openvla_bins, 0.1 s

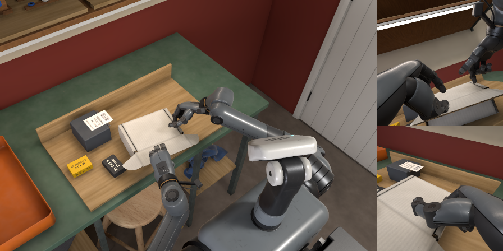R -36 2 1386, -39 79 47, -65 -60 46, 0, tips 77 44 99, 24 57 123, 6 44 75, -13 40 67. L -89 98 1277, -11 -17 98, 39 90 20, 6, tips 17 -30 123, 25 -61 124, 6 -44 74, -13 -40 67. Base. Camera 1167, 6 -65 -76

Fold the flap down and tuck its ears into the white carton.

134 128 127 126 130 131 2 128 128 128 128 128 128 128 128 128 128 128 128 118 128 125 117 137 124 26 128 127 128 128 128 128 128 128 128 128 128 128 128 128 128
